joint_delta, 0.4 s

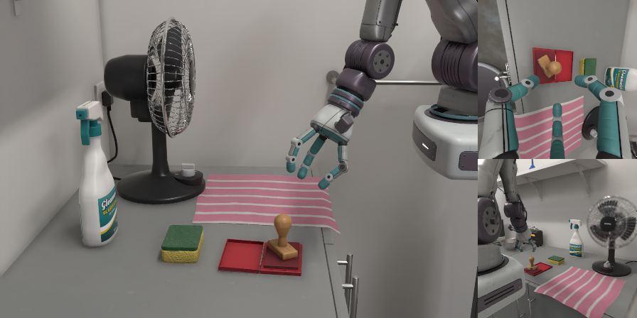R joints -32 29 139 -22 60, 378 201 157, 47 29 -83, 81 -51 28, 56, tips 0 -35 123, 30 17 123, -30 17 123. Torso joints 749. Camera 438 1183 504, 6 -95 -31, -100 -6 0

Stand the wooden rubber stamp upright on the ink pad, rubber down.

R499482490541500500t500500500i500500500m500500500
